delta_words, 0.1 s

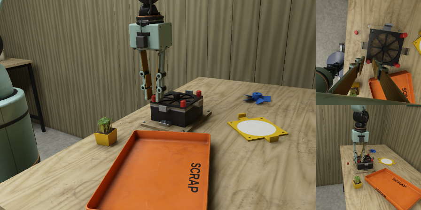R -29 296 908, 0 100 1, 83 1 -56, 33. Base. Camera 408, -2 35 94, 100 5 0

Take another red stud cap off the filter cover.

R down 2 tipaway 0 B500500500
